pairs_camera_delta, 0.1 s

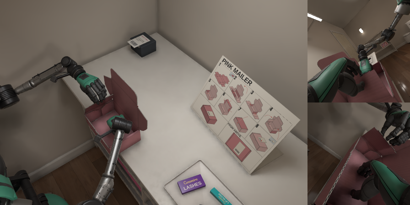R -164 143 1219, 11 60 79, -52 -64 56, 53, tips 15 13 125, 21 81 126, 4 80 125, -13 80 122, -27 82 110. L -252 -5 1189, 45 85 27, -54 2 84, 26, tips 16 -28 123, 21 -68 124, 4 -72 124, -12 -70 121, -28 -72 109. Base. Camera 1820, -2 -66 -75

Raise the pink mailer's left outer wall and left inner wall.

R: position x=+1 y=+13 z=+11 rotation rx=-1.0 ry=+0.0 rz=+0.1 grip=+2 thumb thumb_x=+2 thumb_y=+0 thumb_z=+0 index index_x=+0 index_y=+3 index_z=+0 middle middle_x=+0 middle_y=+0 middle_z=+0 ring ring_x=+0 ring_y=+0 ring_z=+0 little little_x=+0 little_y=+0 little_z=+0 | L: position x=+19 y=+28 z=+0 rotation rx=+1.5 ry=-0.5 rz=+1.7 grip=+12 thumb thumb_x=-1 thumb_y=+10 thumb_z=+2 index index_x=+0 index_y=-5 index_z=+1 middle middle_x=+0 middle_y=-1 middle_z=+1 ring ring_x=+0 ring_y=-4 ring_z=+0 little little_x=+0 little_y=-4 little_z=+0 | base forward=+0 left=+0 turn_left=+0.0
